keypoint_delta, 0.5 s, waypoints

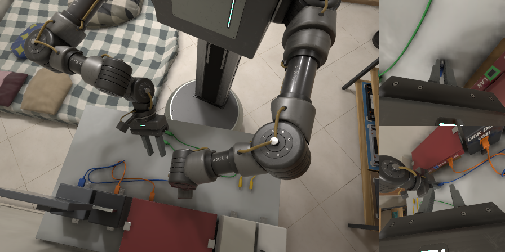R -106 721 178, 19 70 -69, -89 42 18, 38. L -13 866 92, 0 100 -1, -3 -1 -100, 10. Base. Camera 885, 0 94 35, 100 0 0

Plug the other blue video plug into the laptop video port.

R499500500500501501500501500 L500429528468485455481495432 B500500500
